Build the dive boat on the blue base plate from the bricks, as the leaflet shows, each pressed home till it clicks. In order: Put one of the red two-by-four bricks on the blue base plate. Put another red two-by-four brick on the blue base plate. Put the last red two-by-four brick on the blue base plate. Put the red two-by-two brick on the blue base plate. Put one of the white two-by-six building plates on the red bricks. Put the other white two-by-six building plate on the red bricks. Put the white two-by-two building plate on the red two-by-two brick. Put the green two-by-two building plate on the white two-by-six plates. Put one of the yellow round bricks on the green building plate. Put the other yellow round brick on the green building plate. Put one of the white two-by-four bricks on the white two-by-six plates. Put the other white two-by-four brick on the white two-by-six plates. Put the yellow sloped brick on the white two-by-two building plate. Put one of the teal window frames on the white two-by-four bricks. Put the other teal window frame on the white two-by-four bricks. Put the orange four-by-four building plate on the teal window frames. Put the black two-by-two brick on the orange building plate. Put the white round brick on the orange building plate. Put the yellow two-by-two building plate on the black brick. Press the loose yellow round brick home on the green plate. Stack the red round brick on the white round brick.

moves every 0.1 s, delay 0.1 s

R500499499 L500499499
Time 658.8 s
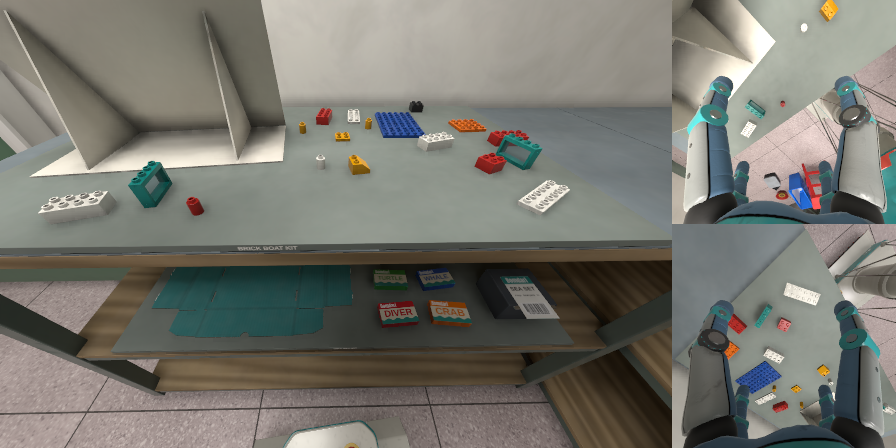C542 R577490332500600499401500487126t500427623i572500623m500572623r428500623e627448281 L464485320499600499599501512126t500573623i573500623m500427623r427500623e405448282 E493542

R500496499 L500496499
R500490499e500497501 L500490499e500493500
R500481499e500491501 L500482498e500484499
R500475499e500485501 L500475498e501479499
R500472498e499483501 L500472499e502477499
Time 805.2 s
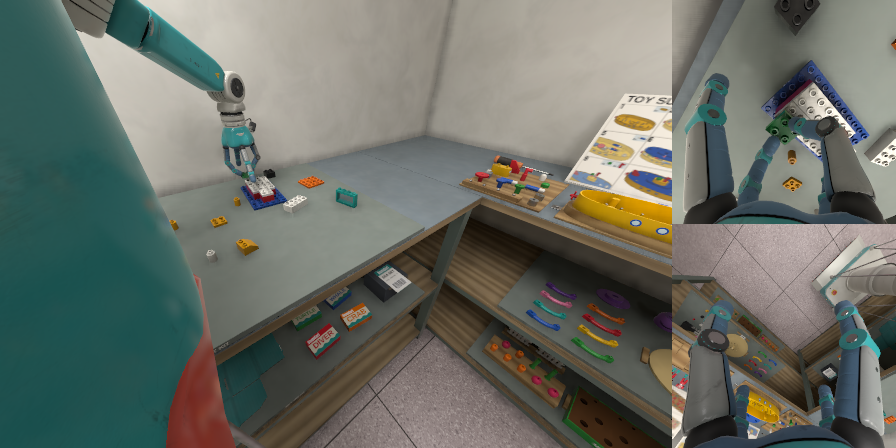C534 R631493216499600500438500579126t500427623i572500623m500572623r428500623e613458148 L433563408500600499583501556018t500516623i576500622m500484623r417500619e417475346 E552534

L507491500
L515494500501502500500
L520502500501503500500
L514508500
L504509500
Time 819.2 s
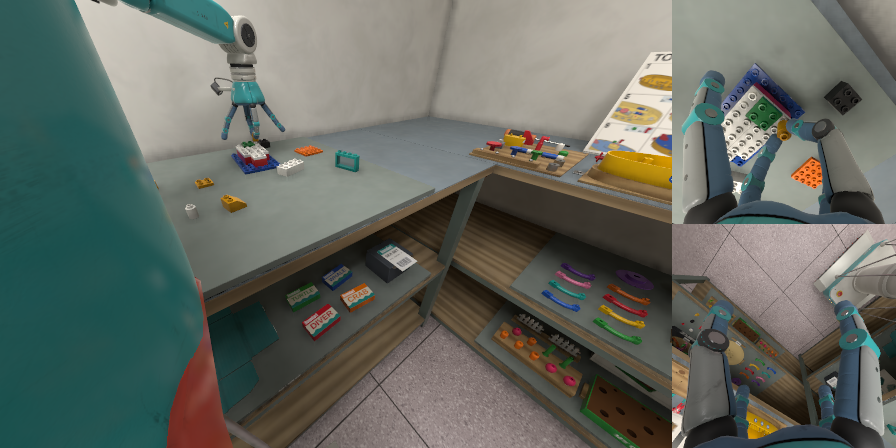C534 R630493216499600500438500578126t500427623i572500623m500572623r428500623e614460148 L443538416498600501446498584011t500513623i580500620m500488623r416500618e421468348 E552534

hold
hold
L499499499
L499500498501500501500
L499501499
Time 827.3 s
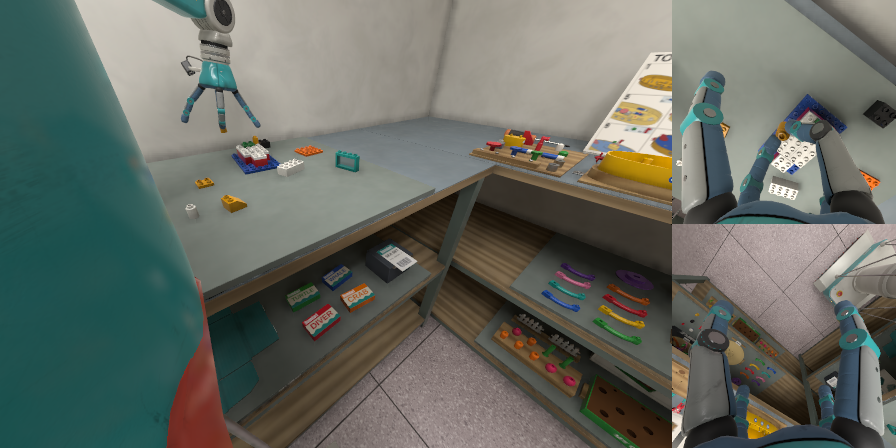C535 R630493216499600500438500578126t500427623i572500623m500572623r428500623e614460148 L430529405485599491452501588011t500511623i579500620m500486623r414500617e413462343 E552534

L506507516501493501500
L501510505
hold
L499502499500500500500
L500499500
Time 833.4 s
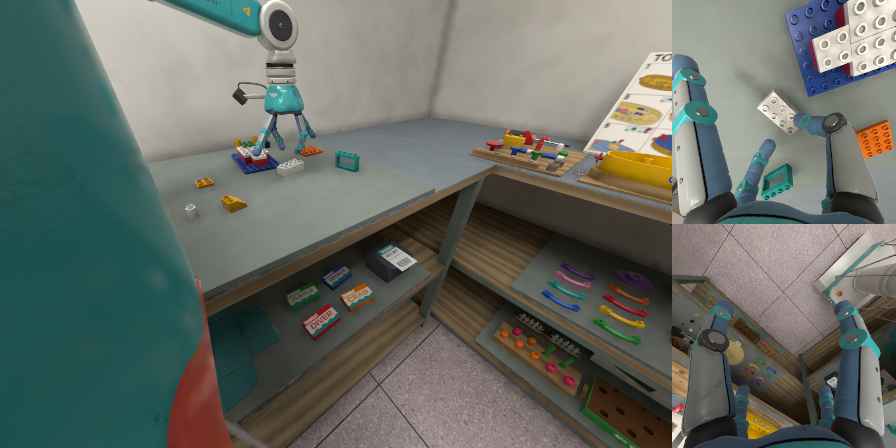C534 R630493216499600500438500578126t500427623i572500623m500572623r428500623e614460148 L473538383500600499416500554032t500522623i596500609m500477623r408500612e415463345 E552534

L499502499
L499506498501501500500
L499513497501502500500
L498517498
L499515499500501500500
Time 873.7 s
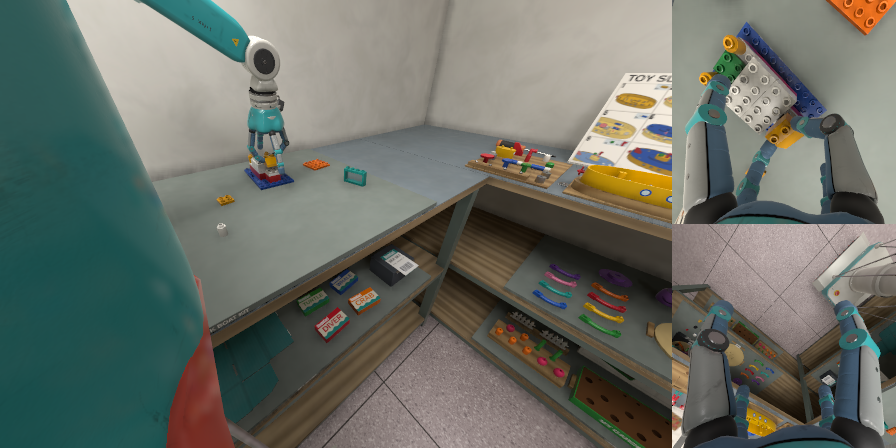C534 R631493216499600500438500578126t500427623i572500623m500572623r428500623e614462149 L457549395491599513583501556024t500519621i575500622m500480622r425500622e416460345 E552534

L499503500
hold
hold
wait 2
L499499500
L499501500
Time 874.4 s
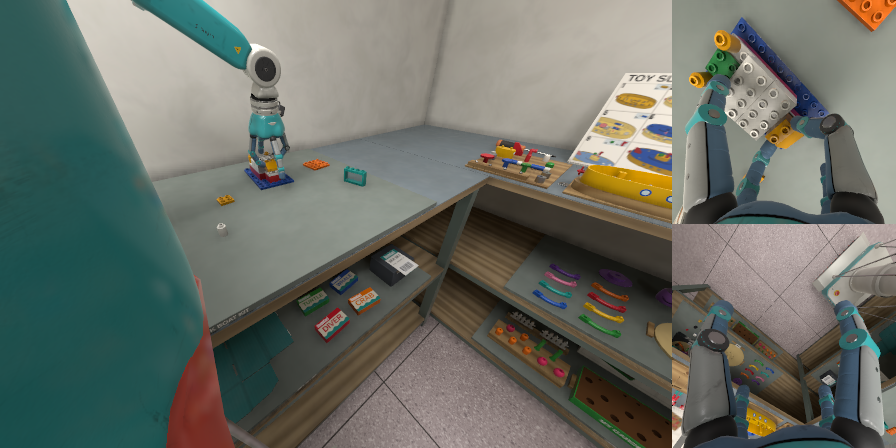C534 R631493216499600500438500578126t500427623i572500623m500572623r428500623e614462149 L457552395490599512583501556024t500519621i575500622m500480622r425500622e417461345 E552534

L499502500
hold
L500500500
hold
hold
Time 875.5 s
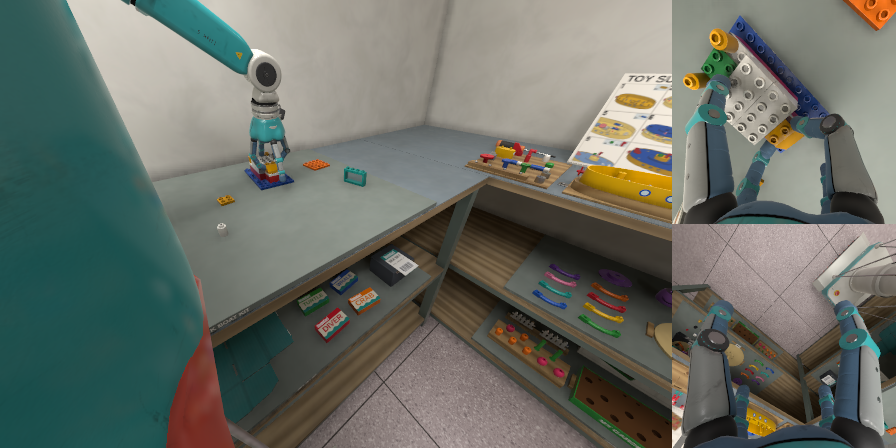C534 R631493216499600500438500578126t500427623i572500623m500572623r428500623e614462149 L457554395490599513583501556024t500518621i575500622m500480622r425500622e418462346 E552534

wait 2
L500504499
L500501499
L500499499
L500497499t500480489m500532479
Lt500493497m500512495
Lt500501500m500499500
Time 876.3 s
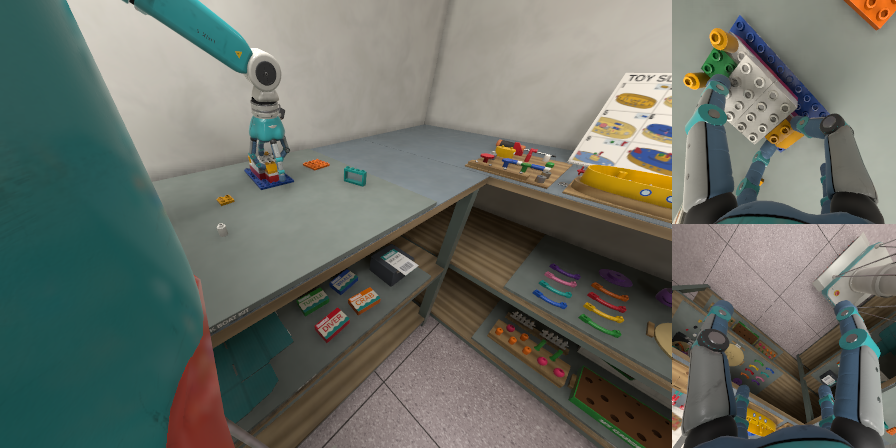C534 R631493216499600500438500578126t500427623i572500623m500572623r428500623e614462149 L457553395490599512583501556025t500519622i575500622m500480622r425500622e417461346 E552534

Lt500502500m500498500
Lt500502499m500498499
hold
hold
hold
L499497500t500499500
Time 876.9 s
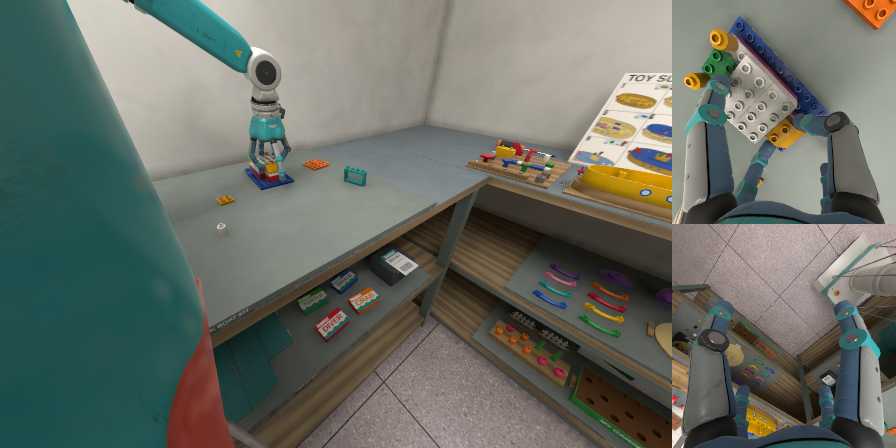C534 R631493216499600500438500578126t500427623i572500623m500572623r428500623e614462149 L457553395490599512583501556031t500522621i575500622m500477622r425500622e417461346 E552534

L499492500
L500486500t500505501i504500498m500494501r496500498
L500477499499501500500t500515501i512500494m500485501r489500494
L503472499499503500500t500521502i512500494m500480502r488500494
L514478499499508500500i511500493m500484501r489500493
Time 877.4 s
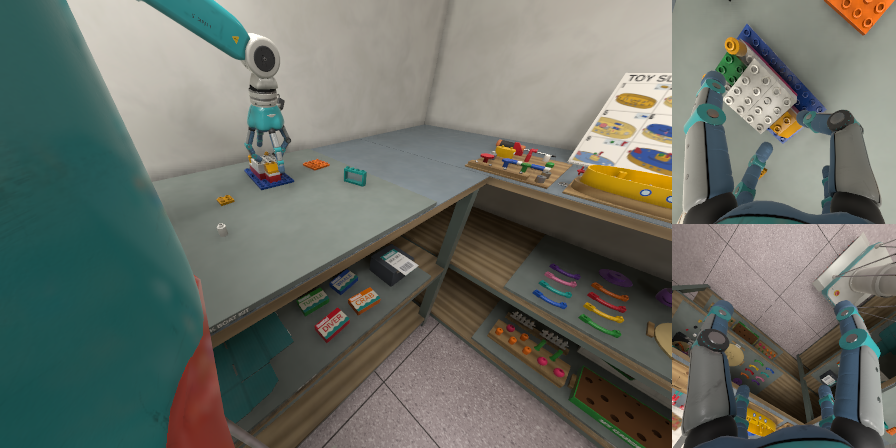C534 R631493216499600500438500578126t500427623i572500623m500572623r428500623e614462149 L457546395491599512584502555048t500531622i583500619m500469622r419500619e416459345 E552534

L527488498499515499500i507500495r489500492
L538498498497522499500t500504500
L543503499497526499500i505500496m500498500r493500495
L543505498496528499500
L541505498496529499500i503500497
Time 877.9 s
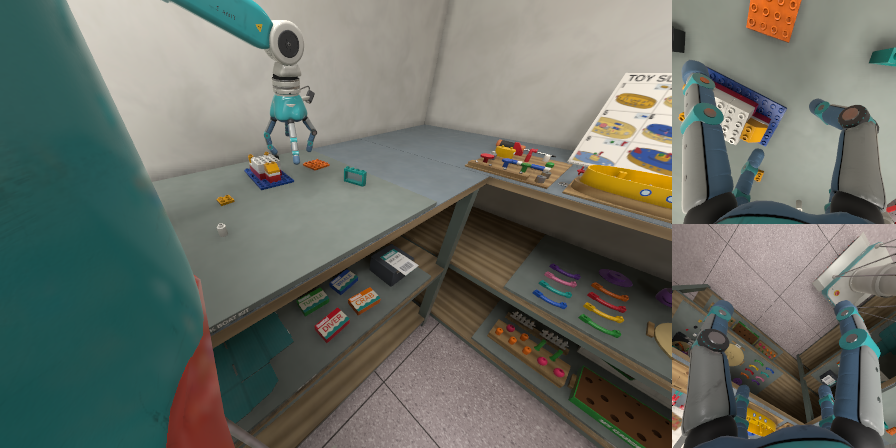C534 R631493216499600500438500578126t500427623i572500623m500572623r428500623e614462149 L475543394496599510598502522073t500544623i591500613m500457623r404500609e422461348 E552534

L540505498497530499500i503500497
L540505498497530500500i505500495r499500499
L541505499496529501500i506500494r498500498
L543505498496528501500
L543505498497526501500
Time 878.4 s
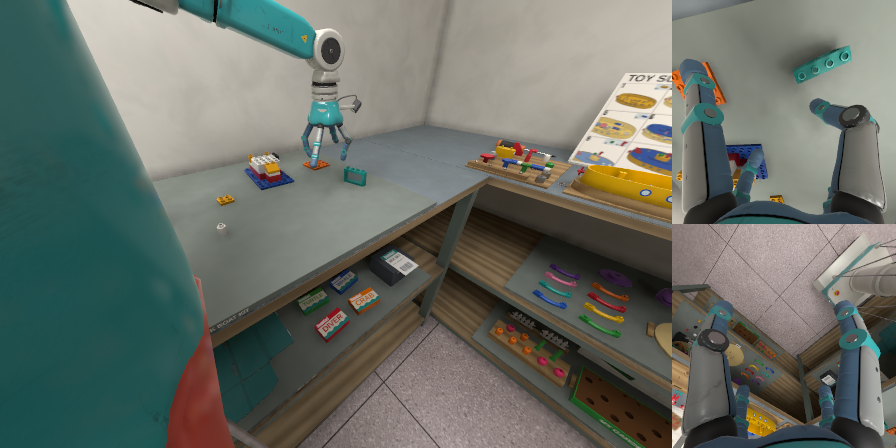C534 R631493216499600500438500578126t500427623i572500623m500572623r428500623e614462149 L500547393500600503593501463074t500544623i593500612m500457623r405500610e441472353 E552534

L540505498498523501500i503500497
L530503498498516500500i503500497
L518502499499509500500
L508500500500504500500
hold
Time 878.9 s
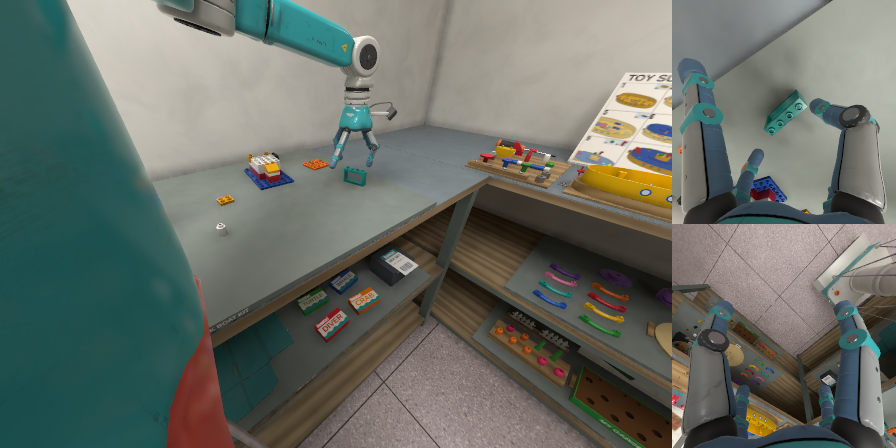C534 R631493216499600500438500578126t500427623i572500623m500572623r428500623e614462149 L514549393500600500580500440074t500544623i593500612m500457623r405500610e456476353 E552534

hold
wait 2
L499498499
L498498499
hold
hold
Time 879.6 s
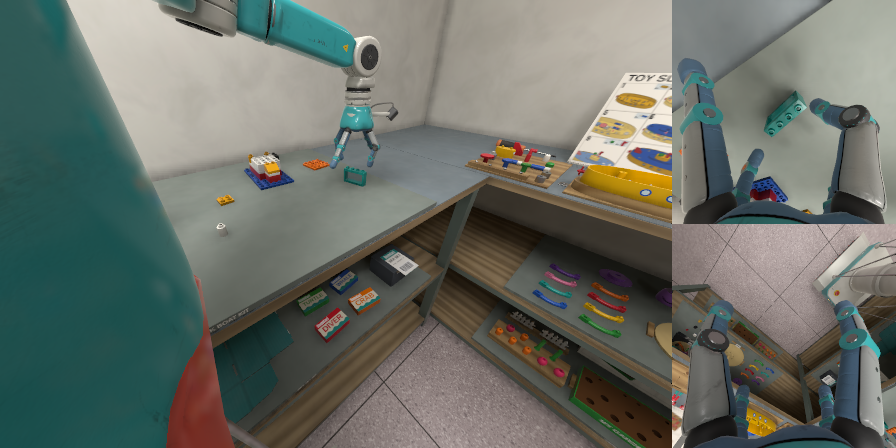C534 R631493216499600500438500578126t500427623i572500623m500572623r428500623e614462149 L513549393500600500580500440074t500544623i593500612m500457623r405500610e455476353 E552534

hold
L501502499
L501506499
L501512499
L500516500
L500514500
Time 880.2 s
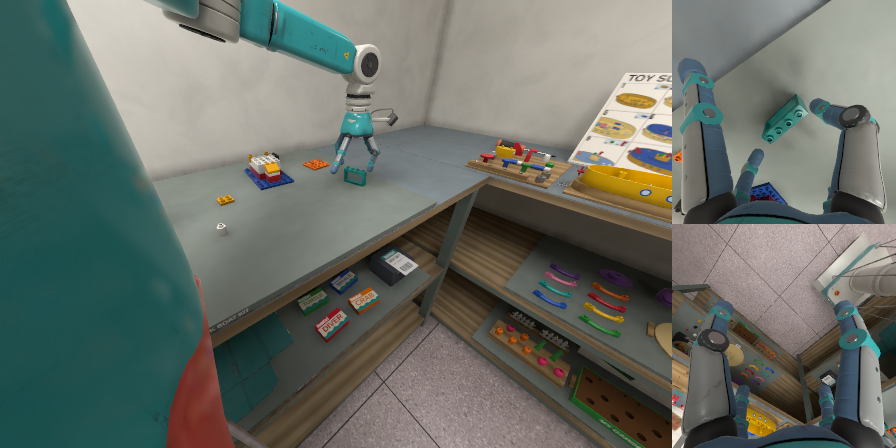C534 R631493216499600500438500578126t500427623i572500623m500572623r428500623e614462149 L514553393500600500580500440074t500544623i593500612m500457623r405500610e456478353 E552534

L499509500t500496500m500504500
L499504499t500488500m500511500
Lt500492499i503500498m500512498r499500499
Lt500498500i504500497m500502500
Lt500492498i503500497m500511497
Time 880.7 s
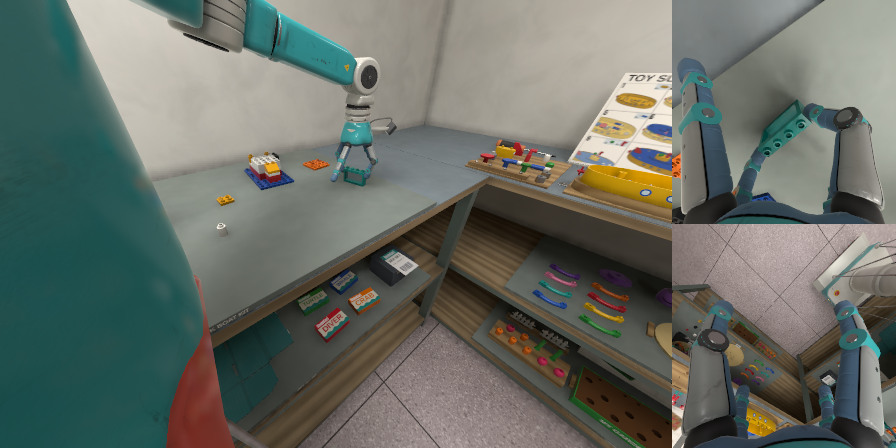C534 R631493216499600500438500578126t500427623i572500623m500572623r428500623e614462149 L514557393500600500580500440061t500538623i594500610m500463623r406500610e457481353 E552534

Lt500478493i499500501m500528490r501500501
Lt500467486i496500503m500542478r503500503
Lt500467484i494500504m500544475r506500504
Lt500467484i494500504m500545475r506500505
Li494500504r505500504
L500497500t500468485i494500504r506500504
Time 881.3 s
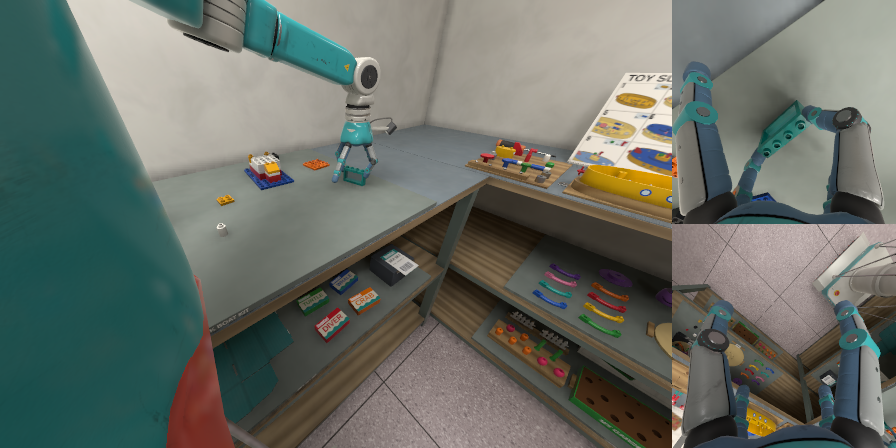C534 R631493216499600500438500578126t500427623i572500623m500572623r428500623e614462149 L514557393500600500580500440056t500534622i588500615m500464622r411500615e457481353 E552534

L500492500i494500503r504500503
L499485500501499500500i494500503
L494475500501494499500i494500503r502500501
L487468502500489499500r501500500
L476468505499484500500i496500502
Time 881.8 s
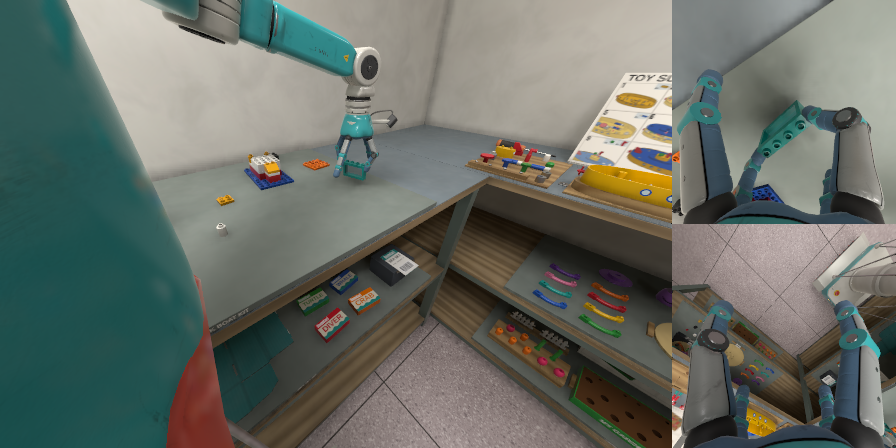C534 R631493216499600500438500578126t500427623i572500623m500572623r428500623e614462149 L513551393500600501582500443056t500534622i580500619m500464622r416500618e455477353 E552534

L466473508500481500500i496500502r502500501
L455479511500476500500r504500502e465481498
L446485512500471500500e463483496
L442490513500468500500e464485494
L441495514500468500500r504500502
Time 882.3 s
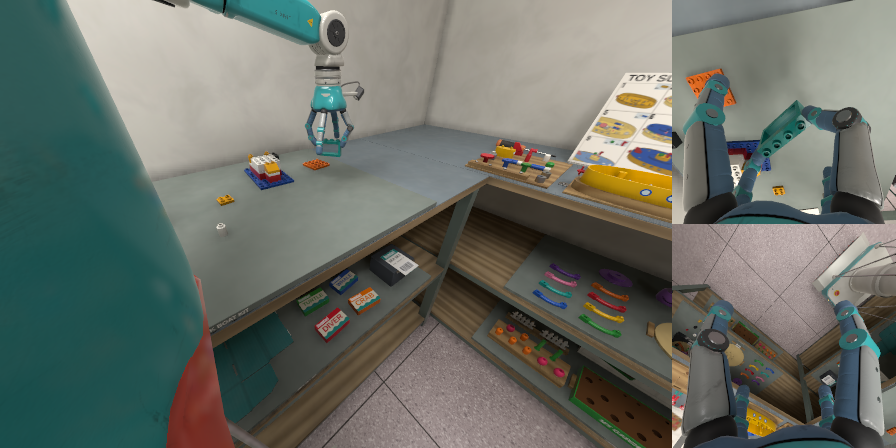C534 R631493216499600500438500578126t500427623i572500623m500572623r428500623e614462149 L491538398500600500599500486056t500534622i576500622m500464622r420500620e435466352 E552534

L441497514500468500500
L440498514500468500500
L441498514500471500500
L445499513500475500500
L456500510500482500500
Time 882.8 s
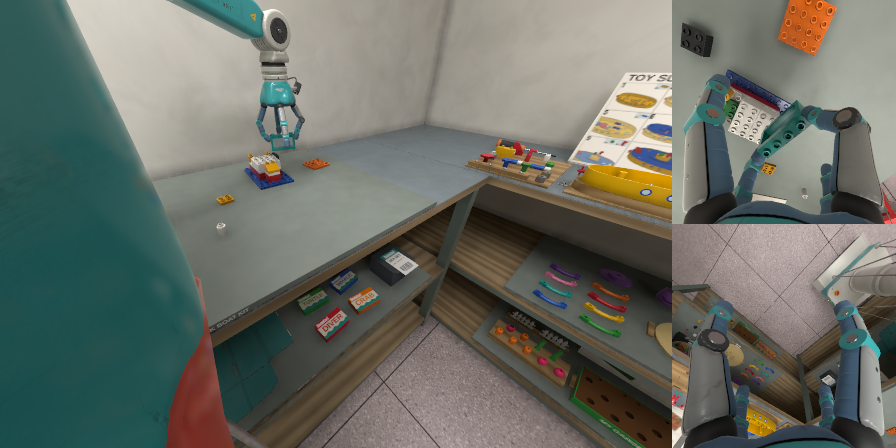C534 R631493216499600500438500578126t500427623i572500623m500572623r428500623e614462149 L462537405499600500593500537056t500534622i575500622m500464622r423500622e423462348 E552534

L468502507500488500500
L482506504500494500500
L493509501
L499507500
hold
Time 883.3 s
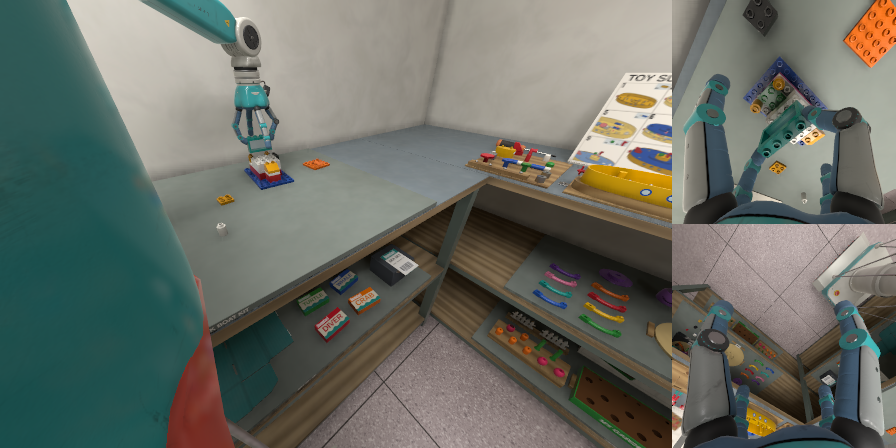C534 R631493216499600500438500578126t500427623i572500623m500572623r428500623e614462149 L448541409500600500583500555056t500534622i575500622m500464622r424500622e419463347 E552534

hold
hold
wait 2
L501498499
hold
hold
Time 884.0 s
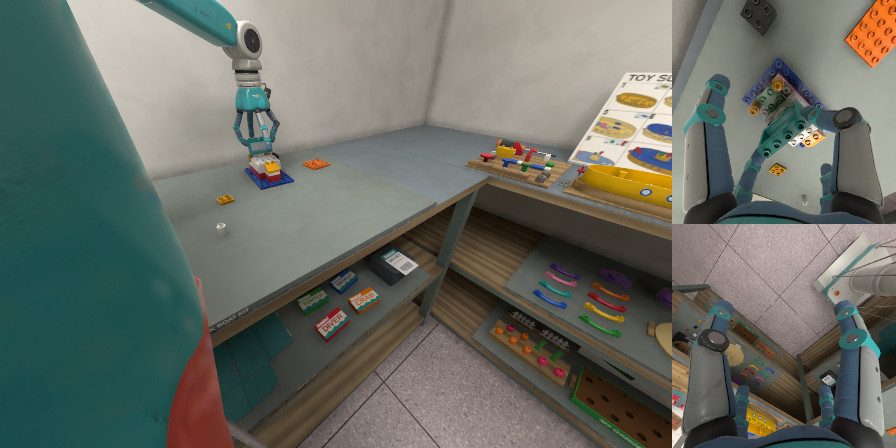C534 R631493216499600500438500578126t500427623i572500623m500572623r428500623e614462149 L448541409500600500583501555056t500534622i575500622m500464622r424500622e419463347 E552534

hold
L499502501500499500500
L499505502
L499505501
L499503500
L499501500
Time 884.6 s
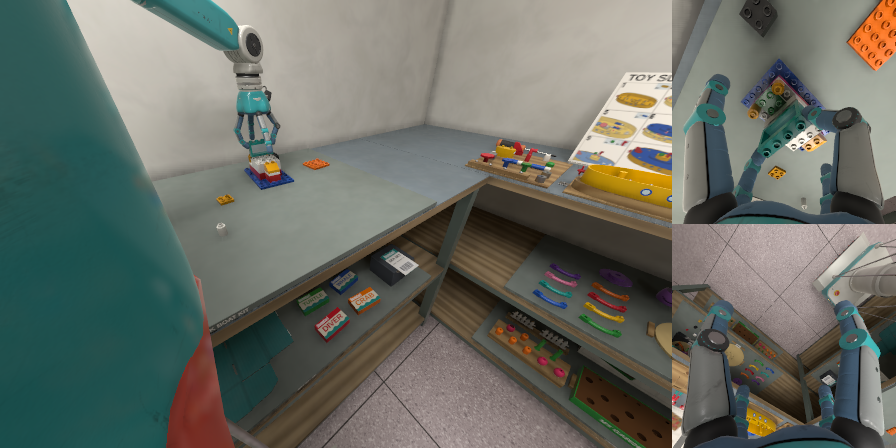C534 R631493216499600500438500578126t500427623i572500623m500572623r428500623e614462149 L448543409499600500583501556056t500534622i575500622m500464622r424500622e420464347 E552534

L500501500
L500501500
L499501499
hold
hold
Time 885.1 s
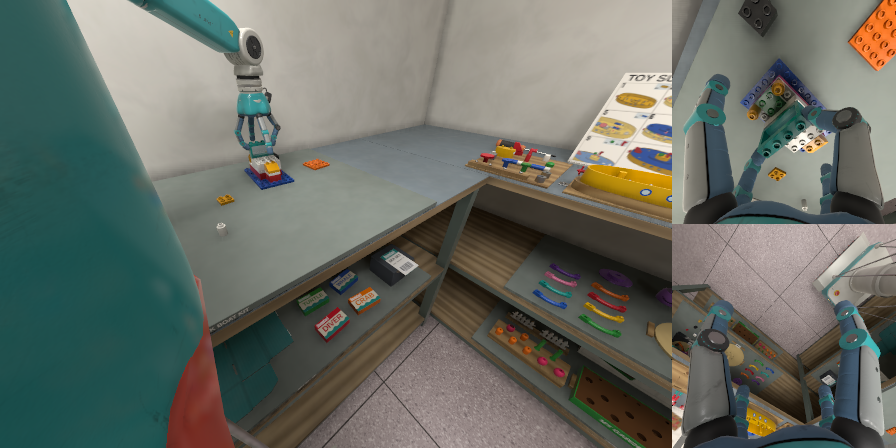C534 R631493216499600500438500578126t500427623i572500623m500572623r428500623e614462149 L448544409500600500583500556056t500534622i575500622m500464622r424500622e420464347 E552534

L500503500
L500505500
L500507500
L500509500
L500508500
hold
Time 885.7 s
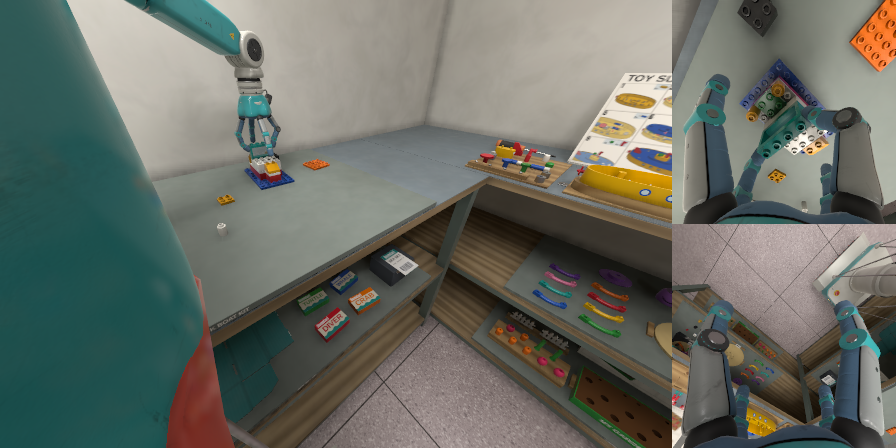C534 R631493216499600500438500578126t500427623i572500623m500572623r428500623e614462149 L448545410500600500583500556056t500534622i575500622m500464622r424500622e421465348 E552534

hold
L500504500
L500502500
L500500500
L500498500t500476490m500536484r501500500
Lt500491498m500514497
Lt500501500m500499500r499500500
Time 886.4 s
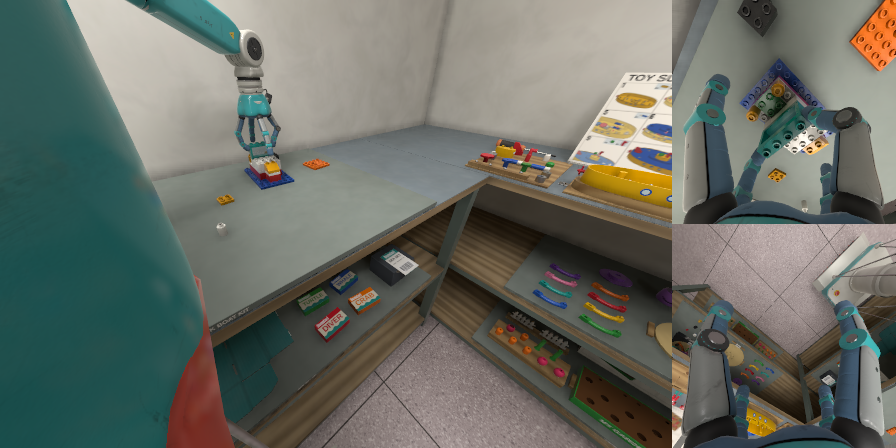C534 R631493216499600500438500578126t500427623i572500623m500572623r428500623e614462149 L448544410499600500583501556057t500534622i575500622m500463623r425500622e421465348 E552534

Lt500502500m500498500r499500500
Lt500503500m500498500
Lt500504500m500497500
Lt500505500i510500495m500497500r491500495
Li512500494m500497500r486500491
Li512500493m500499500r486500491
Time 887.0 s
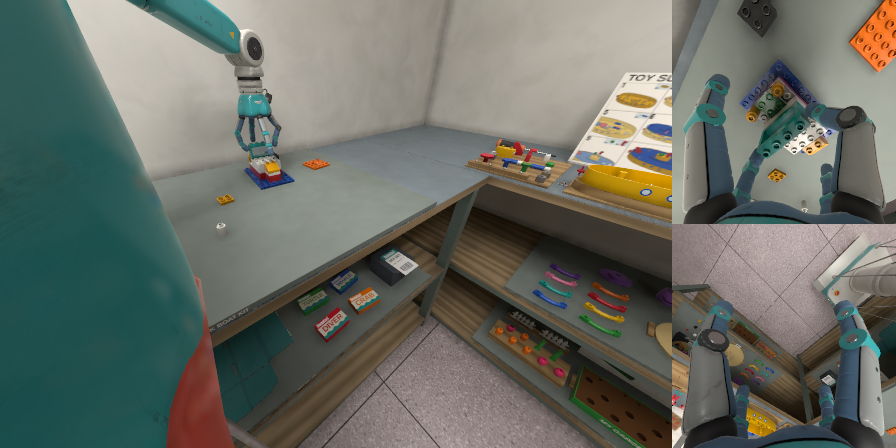C534 R631493216499600500438500578126t500427623i572500623m500572623r428500623e614462149 L448544410499600500583501556068t500540622i580500620m500459623r420500620e421465348 E552534

Lt500501501i511500492r490500493
L499497500i509500493r492500494
L499492500i508500494
L500486499t500502500m500498500
L502479496500501500500r498500498
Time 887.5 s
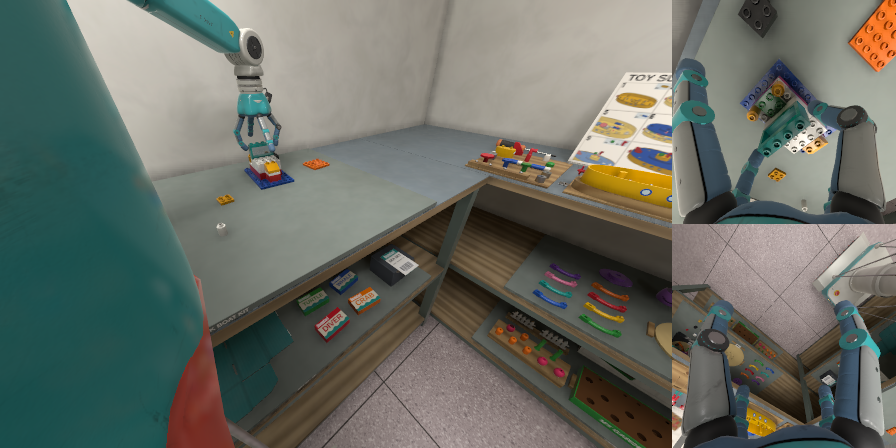C534 R631493216499600500438500578126t500427623i572500623m500572623r428500623e614462149 L448542410500600500583501556070t500542623i595500610m500458623r405500610e420464347 E552534

L505475493500503500500r499500499
L516481482500506500500t500501500
L526490470500510500500
L535496461500515500500r498500498
L540499456500518499500
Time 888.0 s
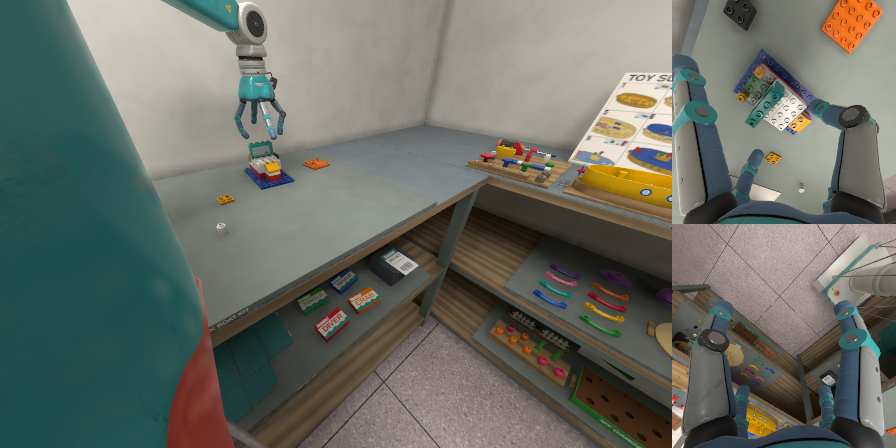C534 R631493216499600500438500578126t500427623i572500623m500572623r428500623e614462149 L457534400499600500589501546074t500544623i596500609m500456623r405500610e416457344 E552534

L542500454500520499500
L542500454500521500500
L542500454500521500500e510499505
L541501455499519500500
L537500459499516499500
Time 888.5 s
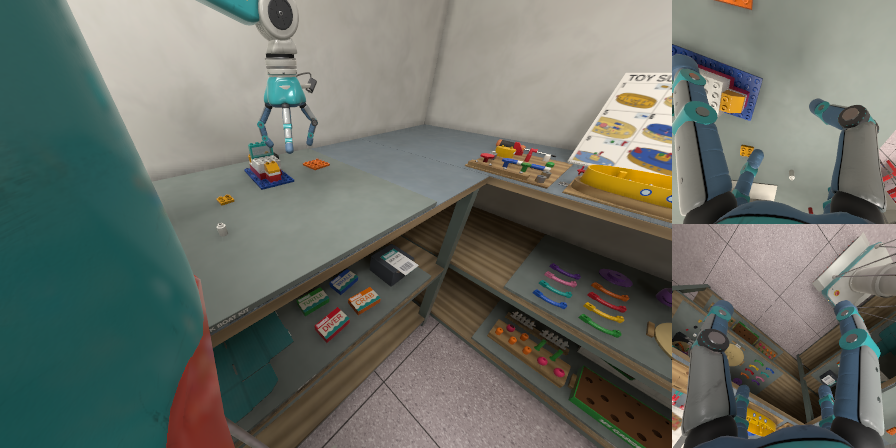C534 R631493216499600500438500578126t500427623i572500623m500572623r428500623e614462149 L477535378500600501599500514074t500544623i596500609m500456623r405500610e417456345 E552534

L530500465500512499500
L521499476500508500500
L513499485500504500500
L506499493
hold
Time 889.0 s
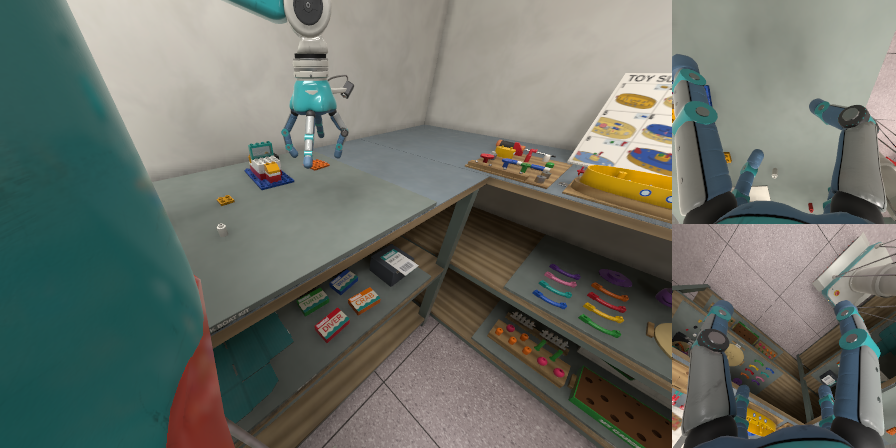C534 R631493216499600500438500578126t500427623i572500623m500572623r428500623e614462149 L491535362500600501600500493074t500544623i596500609m500456623r405500610e423459348 E552534

hold
hold
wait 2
L498499500
hold
hold
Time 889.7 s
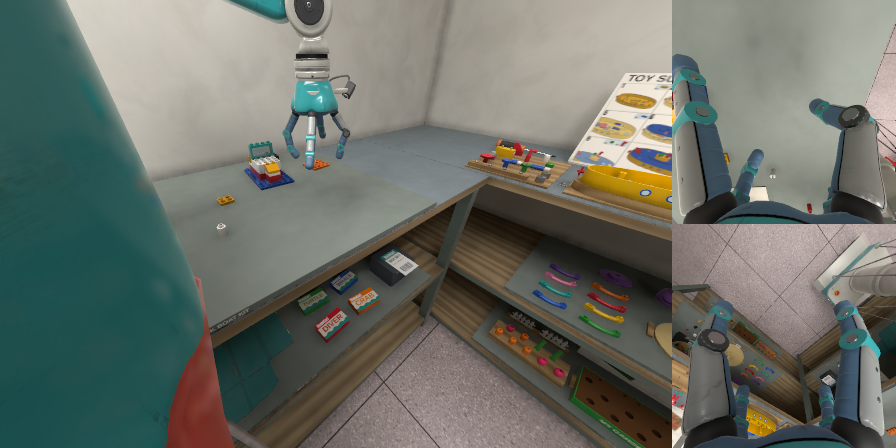C534 R631493216499600500438500578126t500427623i572500623m500572623r428500623e614462149 L491535362501600501600499494074t500544623i596500609m500456623r405500610e423459348 E552534

hold
B497500500
B487500502
B473500504
B460500506
B450500507
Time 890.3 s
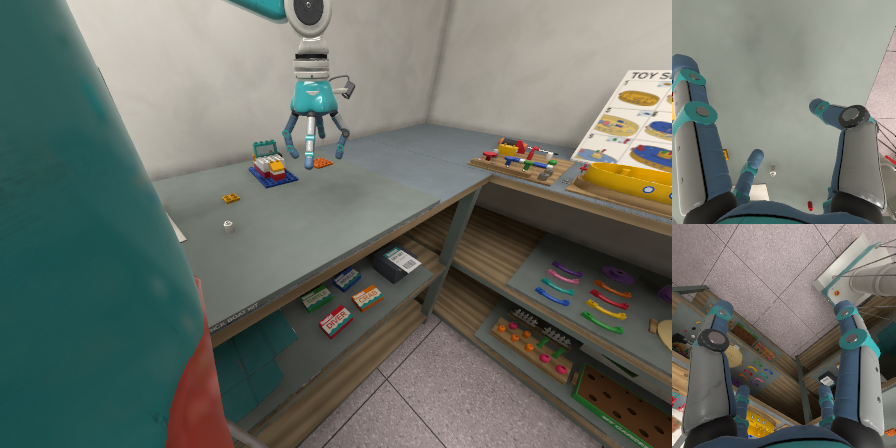C535 R630493216499600499438500578126t500427623i572500623m500572623r428500623e611462147 L491536362500600500600500494074t500544623i596500609m500456623r405500610e420459345 E552534

B443500509
B440500510
B441500510
B446500510
B454500509
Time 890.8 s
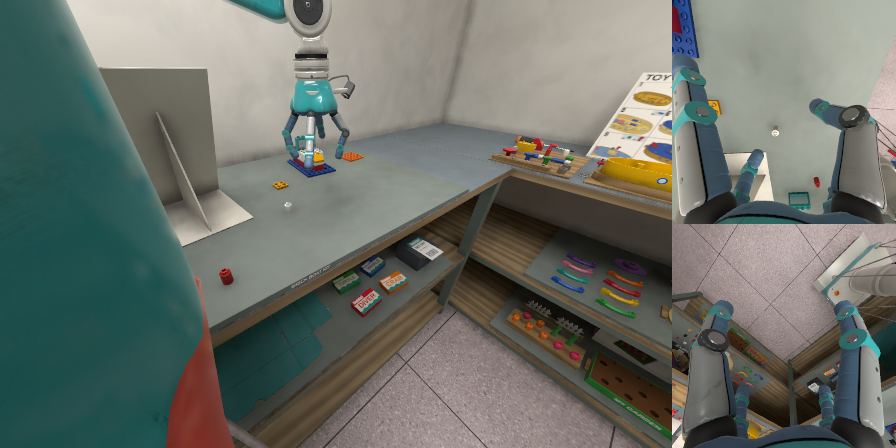C534 R630493216499600500438500578126t500427623i572500623m500572623r428500623e612462147 L491535362501600501600499494074t500544623i596500609m500456623r405500610e421459346 E552534

B466501508
B480501507
B490501506
B487501503
B475500500
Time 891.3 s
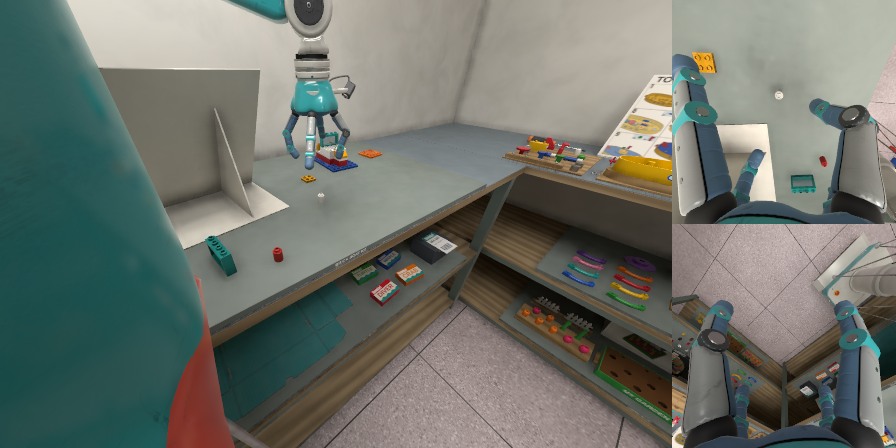C534 R631493216500600500438500579126t500427623i572500623m500572623r428500623e614462149 L491535362501600501600499493074t500544623i596500609m500456623r405500610e423459348 E552534

B462500498
B451500497
B444500495
B441501494
B441500493
